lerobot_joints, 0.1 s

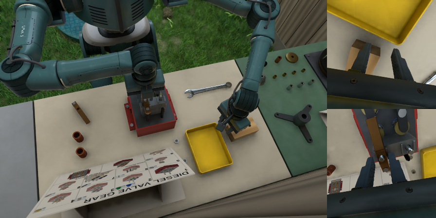R joints 95 12 -85 98 -84 95 -91, 397 21 196, -1 0 -100, 6 100 0, 27. L joints 89 49 -103 84 -89 76 -41, 520 301 61, 0 -1 -100, -97 -24 0, 39. Torso joints 394. Base. Camera 754 -57 881, -40 17 -90, 28 96 5
{"right_j1.pos": 94.7, "right_j2.pos": 12.3, "right_j3.pos": -85.3, "right_j4.pos": 97.5, "right_j5.pos": -84.1, "right_j6.pos": 95.0, "right_j7.pos": -91.0, "right_grip.pos": 24, "left_j1.pos": 88.7, "left_j2.pos": 49.2, "left_j3.pos": -102.8, "left_j4.pos": 83.7, "left_j5.pos": -89.2, "left_j6.pos": 75.9, "left_j7.pos": -41.3, "left_grip.pos": 36, "t1.pos": 394.3, "forward.pos": 0.0, "left.pos": 0.0, "turn_left.pos": 0.0}

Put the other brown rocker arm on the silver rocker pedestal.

{"right_j1.pos": 96.7, "right_j2.pos": 15.0, "right_j3.pos": -84.3, "right_j4.pos": 100.4, "right_j5.pos": -81.7, "right_j6.pos": 96.4, "right_j7.pos": -75.5, "right_grip.pos": 24, "left_j1.pos": 88.7, "left_j2.pos": 49.1, "left_j3.pos": -102.8, "left_j4.pos": 83.6, "left_j5.pos": -89.2, "left_j6.pos": 75.9, "left_j7.pos": -41.3, "left_grip.pos": 36, "t1.pos": 394.3, "forward.pos": 0.0, "left.pos": 0.0, "turn_left.pos": 0.0}
